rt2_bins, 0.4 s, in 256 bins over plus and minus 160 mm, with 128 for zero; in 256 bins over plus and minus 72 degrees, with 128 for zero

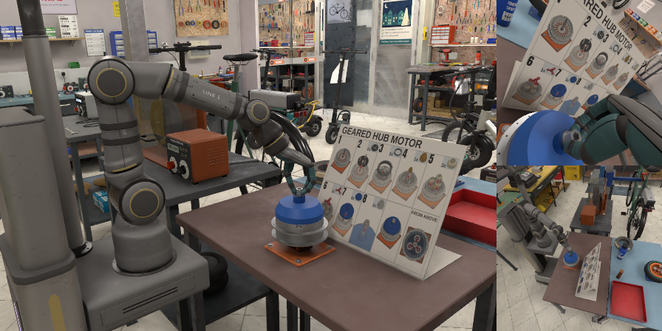R 401 -165 162, -1 1 -100, 76 -65 -1, 9, tips 12 28 104, 17 51 105, 3 48 104. Base. Camera -260 -860 520, 57 77 -29, 80 -60 -4

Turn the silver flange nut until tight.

0 128 127 129 128 128 48 255 129 131 126 128 126 127 128 127 128 128 128 128
